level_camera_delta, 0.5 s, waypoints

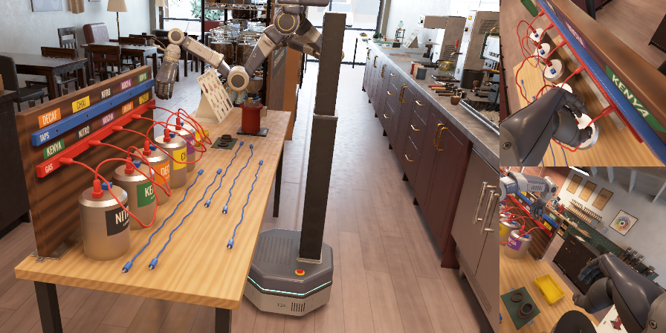R 19 337 2288, -41 88 -24, -84 -47 -28, 27, tips 15 26 124, 21 67 125, 4 68 126, -13 68 122, -27 70 110. L -349 397 1766, -9 92 39, 22 -36 90, 26, tips 15 -26 124, 21 -67 125, 4 -67 125, -13 -68 121, -27 -70 109. Base. Camera 734, 2 37 93, 100 -4 0

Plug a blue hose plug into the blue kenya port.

R500500500500500500499t500500500i500501501m500500500r500500500l499500500 L602480548489539518500t500500500i500500500m500499500r500499500l500500500 B500500500
